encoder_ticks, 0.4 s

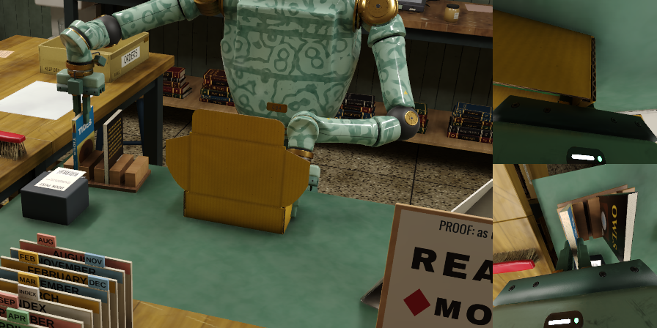R joints 43 61 -29 94 114 -129 60, 453 -448 166, -1 -1 -100, -7 100 0, 10. L joints 34 25 -56 102 41 -96 86, 491 120 19, 51 0 -86, 0 100 0, 9. Torso joints 359. Base. Camera 2016 378 839, -88 -22 -41, -26 96 5
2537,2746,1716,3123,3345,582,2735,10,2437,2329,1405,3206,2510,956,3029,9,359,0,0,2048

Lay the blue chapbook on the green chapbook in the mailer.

2503,2908,1733,3268,3465,621,2778,0,2436,2330,1404,3209,2504,957,3032,0,359,0,0,2048
